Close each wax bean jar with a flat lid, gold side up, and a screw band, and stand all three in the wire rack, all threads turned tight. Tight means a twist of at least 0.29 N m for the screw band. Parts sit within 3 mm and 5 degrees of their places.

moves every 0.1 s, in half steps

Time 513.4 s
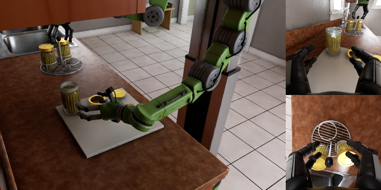C531 R403623570499600501447500415069t518457646i518543646m482542646r482457646e480574566 L458639454422521559561500580094t518555646i518445647m482445647r482555647e566610464

R573524404499392498500
R573526404501390498500e557530466
R574530402501388498500e557546468 L502498501e497498497
R576532403501386498500e554550472 Le497492497
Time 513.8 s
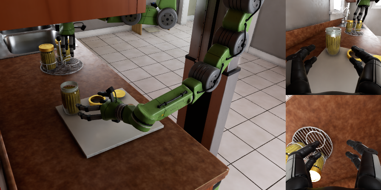C531 R418628551499600500522501402069t518457646i518543646m482543646r482457646e494581559 L458639454422521559560500580094t518555646i518445647m482445647r482555647e566611464

R577530404499386498500e555540476 L502496501
R581532405499388498500e552540479 Le500502500
R581530407499388498500e549534483 Le498498499
R582530409499388498500e548528487 Le497494497
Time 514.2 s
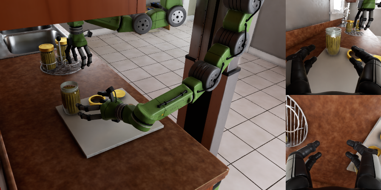C531 R433634531499600500586501448069t518457646i518543646m482543646r482457646e505589555 L458639454422521559560500580094t518555646i518445647m482445647r482555647e566610464

R587532413501388498500e548524491 Le497494497
R594530417498390499500e551524496 Le497494497
R604530426498392499500e557516506
R612528436499394498500 Le499504498
